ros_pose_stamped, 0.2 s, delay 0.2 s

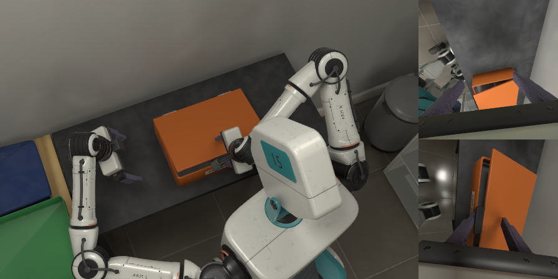R 360 -58 143, 43 -9 -90, 86 -25 44, 68. L 494 199 200, -2 -40 -92, 96 -27 10, 128. Base. Camera -89 434 1636, 31 -29 -91, -63 -78 4
right_pose: {position: {x: 0.3596, y: -0.0581, z: 0.1435}, orientation: {x: 0.776, y: 0.589, z: 0.149, w: 0.172}}
right_gripper: {position: 0.0684}
left_pose: {position: {x: 0.4938, y: 0.1992, z: 0.2001}, orientation: {x: 0.787, y: 0.582, z: -0.129, w: 0.159}}
left_gripper: {position: 0.1280}
base: {forward: 0.0000, left: 0.0000, turn_left: 0.000}

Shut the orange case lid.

right_pose: {position: {x: 0.3532, y: -0.0560, z: 0.1033}, orientation: {x: 0.777, y: 0.588, z: 0.138, w: 0.178}}
right_gripper: {position: 0.0681}
left_pose: {position: {x: 0.4939, y: 0.1991, z: 0.2001}, orientation: {x: 0.787, y: 0.582, z: -0.129, w: 0.159}}
base: {forward: -0.0001, left: 0.0000, turn_left: 0.000}
